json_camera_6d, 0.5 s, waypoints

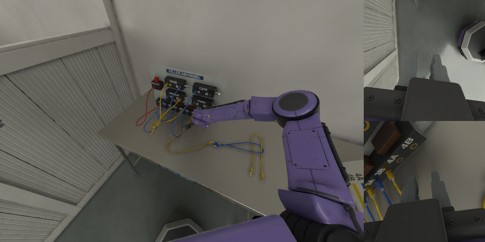R 135 9 791, 21 14 97, 60 77 -24, 25. L -649 10 421, 15 51 85, 83 40 -39, 25. Base. Head -11 46. Camera 691, 0 -70 -72
{"right": {"position": [0.135, 0.009, 0.791], "rotation": [0.775, -0.627, -0.080, 0.596, 0.766, -0.240], "gripper": 0.025}, "left": {"position": [-0.649, 0.010, 0.421], "rotation": [0.538, -0.764, 0.357, 0.829, 0.402, -0.389], "gripper": 0.025}, "base": [0.000, 0.000, 0.000], "head": [-0.194, 0.801]}

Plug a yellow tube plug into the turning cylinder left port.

{"right": {"position": [0.229, 0.070, 0.737], "rotation": [0.842, -0.247, -0.480, -0.023, 0.872, -0.488], "gripper": 0.025}, "left": {"position": [-0.648, 0.010, 0.421], "rotation": [0.538, -0.764, 0.357, 0.829, 0.402, -0.389], "gripper": 0.025}, "base": [0.000, 0.000, 0.000], "head": [-0.193, 0.801]}
